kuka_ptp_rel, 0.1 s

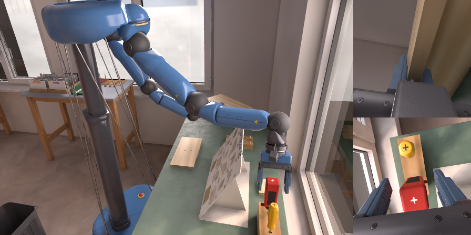R joints 64 49 48 -18 -89 -114, 303 -830 1014, -22 -26 -94, -75 66 -1, 76. L joints -40 24 39 -115 -50 36, 647 -53 933, 100 8 -1, -1 -1 -100, 19. Torso joints 765. Base. Camera -265 -1304 1648, 38 81 -46, 89 -45 -6

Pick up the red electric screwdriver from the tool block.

R: PTP_REL {A1 0.00, A2 0.00, A3 -1.14, A4 -0.01, A5 1.08, A6 0.36}
L: GRIP(0.0)
